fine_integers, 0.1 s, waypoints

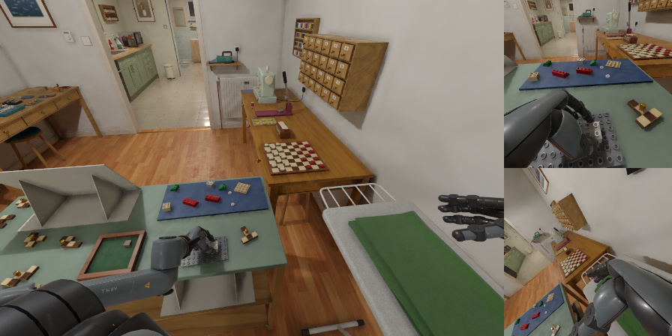R 506 -163 397, -2 88 -47, 96 -11 -25, 96, tips 17 -13 122, 29 106 124, 6 107 125, -18 107 121. L 400 368 29, 34 -41 -85, -62 -78 13, 14, tips 17 -25 123, 25 -65 125, 6 -45 64, -14 -43 57. Camera 126 42 682, 69 39 -60, 49 -87 0
50598,-16302,39666,-17090,-13150,-7579,9600,1684,-1269,12194,2906,10595,12350,560,10698,12462,-1797,10678,12109,40039,36764,2862,26252,-8605,6685,1390,1651,-2484,12321,2517,-6530,12483,560,-4520,6371,-1356,-4291,5679

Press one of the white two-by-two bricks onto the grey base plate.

50568,-16180,39677,-17066,-13178,-7557,9600,1682,-1267,12195,2905,10593,12351,560,10697,12462,-1797,10676,12109,39817,36649,2534,26214,-8821,6655,113,2334,-5623,11198,2220,-3564,11174,560,-4528,6372,-1347,-4300,5681
